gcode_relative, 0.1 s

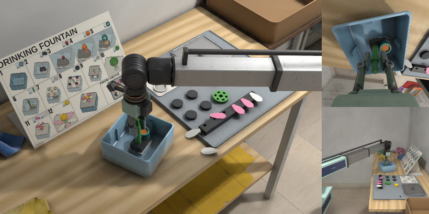R 807 -580 105, 1 1 -100, -97 -23 -1, 28. Base. Camera 1320 125 1109, -45 -52 -72, -76 65 0

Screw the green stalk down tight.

G91 G1 X0.0 Y0.0 Z0.0 A-0.1 B-0.1 C0.1 S0.0
